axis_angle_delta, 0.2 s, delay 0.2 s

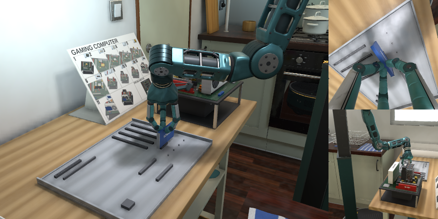R 432 -38 71, 0 0 -100, 3 100 0, 2, tips 0 -6 149, 13 8 151, -6 3 150. Base. Camera 434 757 488, -1 -91 -41, -100 1 0

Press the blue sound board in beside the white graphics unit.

position: 0.1 0.0 0.1; rotation: -0.66 -0.74 0.09 0.1; gripper: 3.4; thumb: 0.0 2.4 -1.8; index: -3.8 -2.2 -3.4; middle: 3.2 -1.9 -3.2
base: 0.0 0.0 0.0
